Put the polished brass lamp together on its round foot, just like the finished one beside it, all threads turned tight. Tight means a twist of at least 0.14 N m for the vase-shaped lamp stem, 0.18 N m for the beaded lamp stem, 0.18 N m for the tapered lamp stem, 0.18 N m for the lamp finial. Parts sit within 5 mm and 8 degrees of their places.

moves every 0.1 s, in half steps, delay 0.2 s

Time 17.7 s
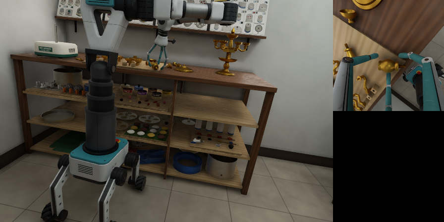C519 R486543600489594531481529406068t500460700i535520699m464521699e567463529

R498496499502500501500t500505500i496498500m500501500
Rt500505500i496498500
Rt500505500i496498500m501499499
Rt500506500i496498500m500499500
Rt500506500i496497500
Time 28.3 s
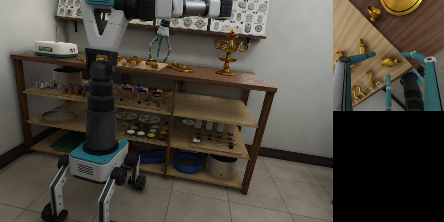C519 R486531613487598516507517402090t500449700i544526699m455526700e563457544

R498438496e496490488
R498430499e496482488
R498436499e495478490
R498442499e494474491
R497446501e495472492
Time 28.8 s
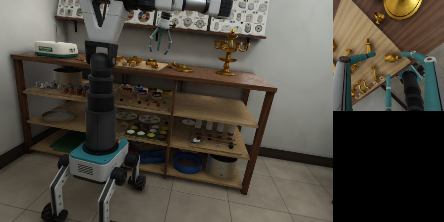C519 R486517612487598517507518402090t500449700i544526699m455526700e562455543

R497452501e495474492
R497452498e495476492
R497452498e495478492
R497454498e495482492
R498462499498500499500e495486492
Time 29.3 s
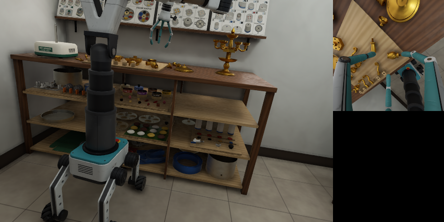C519 R486506612487598517507518402090t500449700i544526699m455526700e561449542

Re494502494
hold
R497498498500500500500
hold
hold
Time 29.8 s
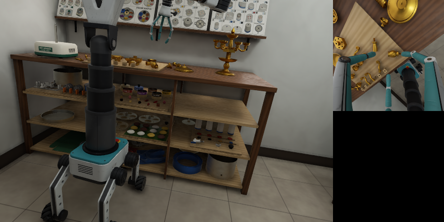C519 R486503613487598516507517402090t500449700i544526699m455526700e560448542

hold
hold
B500503504
B498509515
B496518529
B494527542
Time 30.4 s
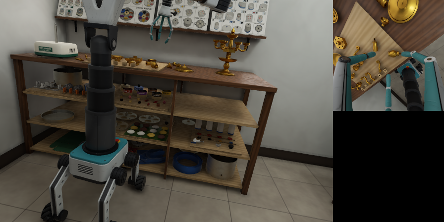C519 R482503614486598516510517402090t500449700i544526699m455526700e558448545

B492535553
R487496501 B491541563
B489545571
B488547576
B487547578
